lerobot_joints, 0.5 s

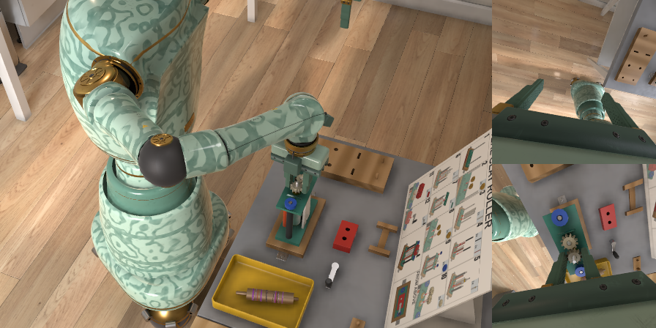R joints 123 41 -108 100 -107 100 -58, 520 -204 164, 0 -1 -100, 99 -12 0, 28. L joints 137 54 -107 101 153 -120 86, 489 296 270, 0 0 -100, 0 -100 0, 110. Torso joints 241. Base. Camera 769 -1088 1280, -25 61 -75, 93 37 -2
{"right_j1.pos": 122.9, "right_j2.pos": 40.6, "right_j3.pos": -108.5, "right_j4.pos": 100.4, "right_j5.pos": -106.7, "right_j6.pos": 100.4, "right_j7.pos": -58.0, "right_grip.pos": 26, "left_j1.pos": 137.0, "left_j2.pos": 54.2, "left_j3.pos": -107.1, "left_j4.pos": 100.9, "left_j5.pos": 152.9, "left_j6.pos": -120.5, "left_j7.pos": 86.3, "left_grip.pos": 100, "t1.pos": 241.4, "forward.pos": 0.0, "left.pos": 0.0, "turn_left.pos": 0.0}

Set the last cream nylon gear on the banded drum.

{"right_j1.pos": 121.8, "right_j2.pos": 40.9, "right_j3.pos": -108.1, "right_j4.pos": 100.6, "right_j5.pos": -107.4, "right_j6.pos": 100.1, "right_j7.pos": -51.4, "right_grip.pos": 18, "left_j1.pos": 137.0, "left_j2.pos": 54.2, "left_j3.pos": -107.1, "left_j4.pos": 100.9, "left_j5.pos": 152.9, "left_j6.pos": -120.5, "left_j7.pos": 86.3, "left_grip.pos": 100, "t1.pos": 241.4, "forward.pos": 0.2, "left.pos": 0.0, "turn_left.pos": 0.0}
